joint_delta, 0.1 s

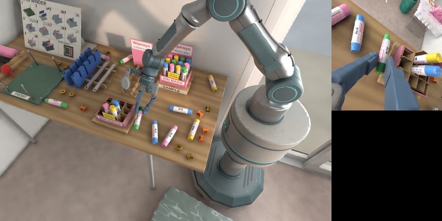R joints -5 41 105 61 43 29, 590 193 66, 9 61 -79, 95 17 24, 21. Torso joints 124. Base. Camera 293 681 827, 18 -56 -80, -94 -34 2

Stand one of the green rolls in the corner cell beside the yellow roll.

R447457491353427618498 B500500500
